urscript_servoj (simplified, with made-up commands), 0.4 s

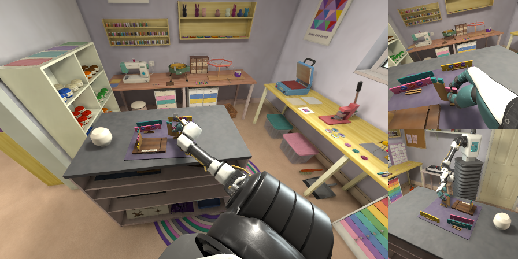R joints 9 33 88 5 -45 92, 555 -475 84, 67 25 -70, 39 -92 3, 0, tips 16 38 124, 24 52 126, 8 53 125, -10 40 59, -21 39 53. Torso joints 419. Base. Head -49 41. Camera 41 -56 655, 49 -57 -66, -76 -65 0
servoj([0.1532, 0.5737, 1.5279, 0.0860, -0.7890, 1.5994])
rq_move(255)
set_thumb([0.016, 0.038, 0.124])
set_index([0.024, 0.052, 0.126])
set_middle([0.008, 0.053, 0.125])
set_ring([-0.010, 0.040, 0.059])
set_little([-0.021, 0.039, 0.053])
set_torso([0.419])
set_base([0.000, 0.000, 0.0000])
set_head([-0.8584, 0.7185])

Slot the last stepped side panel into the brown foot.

servoj([0.2468, 0.3781, 1.5045, -0.3203, -1.0146, 1.8748])
rq_move(253)
set_thumb([0.018, 0.060, 0.115])
set_index([0.021, 0.041, 0.121])
set_middle([0.006, 0.042, 0.120])
set_ring([-0.010, 0.041, 0.057])
set_little([-0.021, 0.040, 0.052])
set_base([0.000, 0.000, -0.0001])
set_head([-0.8566, 0.7187])
